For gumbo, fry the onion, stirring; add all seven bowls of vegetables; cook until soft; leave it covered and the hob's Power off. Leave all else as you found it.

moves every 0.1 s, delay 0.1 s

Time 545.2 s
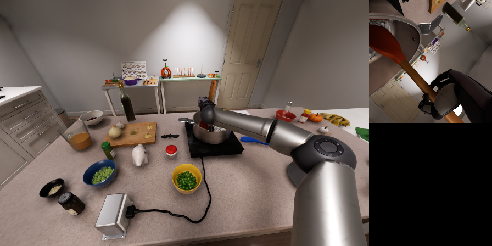C536 R533571395564518575424500565007t516525590i515552591m505538553r492537547e571552293 E494535

R539499491
R540499502
R538498511
R534499520t501523486i506477483
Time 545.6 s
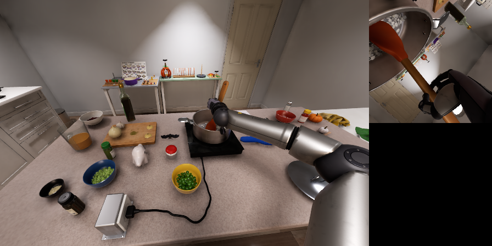C536 R545571392564518575424500565007t517525590i515552591m505538553r492537547e580553287 E494535

R528499526
R521499530
R513499532
R505499531
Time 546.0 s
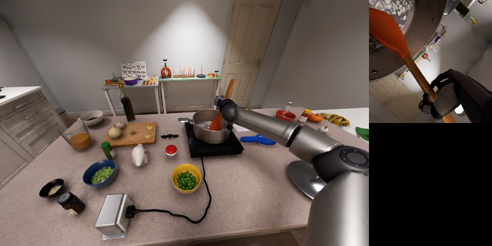C536 R554571400564518574424500565007t516525590i515552591m505538553r492537547e580555288 E494535

R497499529
R490499525
R484498520
R480498514
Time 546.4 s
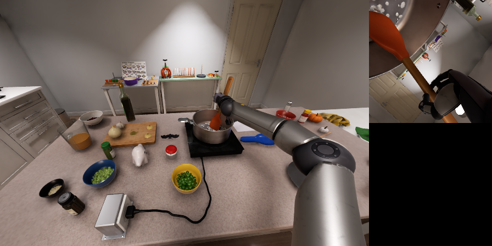C536 R554571410564518574424500565007t516525590i515552591m505538553r492537547e573555293 E494535

R478498508
R477498502
R477499497e492502505
R478499493
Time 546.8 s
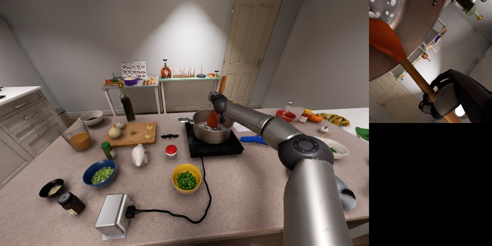C536 R548571413564518574424500565007t516525590i515552591m505538553r492537547e567555296 E494535

R481499489
R484498486
R487498483t500523486i505477483
R490498482
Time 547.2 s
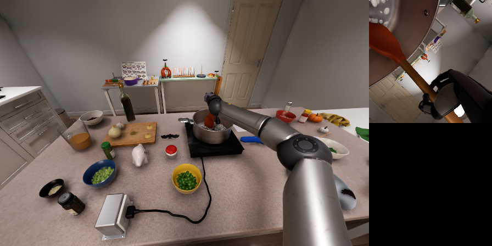C536 R542572410564518574424500565007t516525590i515552591m505538553r492537547e566555297 E494535

R493499482
R496499486
hold
hold
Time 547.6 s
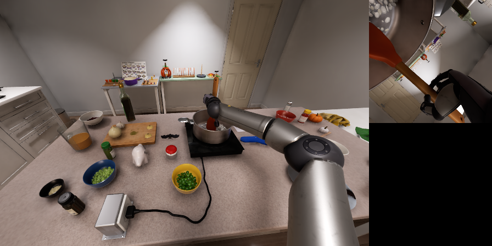C536 R540572405564518575424500565007t513525590i516552591m505538553r492537547e569554295 E494535

R498499498
hold
hold
hold
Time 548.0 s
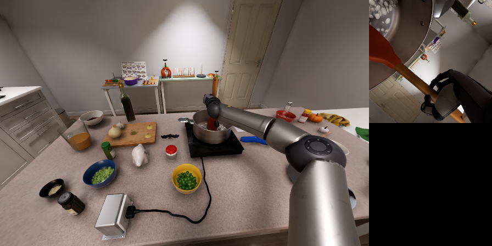C536 R540571405564518575424500565007t512525590i516552591m505538553r492537547e570554294 E494535

hold
R499498498
Rt505522487
hold
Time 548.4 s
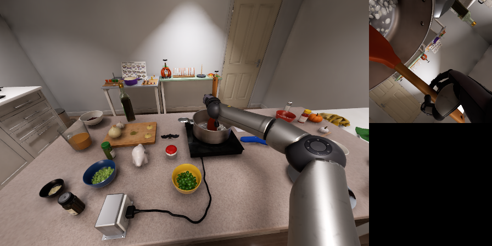C536 R540571405564518575424500565007t512525590i516552591m505538553r492537547e570554295 E494535

hold
hold
hold
hold
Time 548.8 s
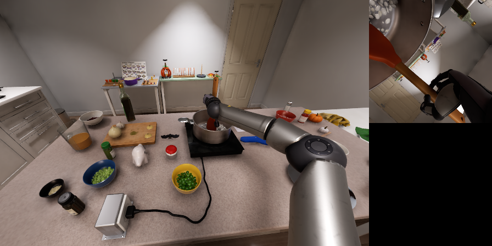C536 R540571404564518575424500565007t513525590i516552591m505538553r492537547e570554294 E494535

R499499498
hold
R499499497
R501499494
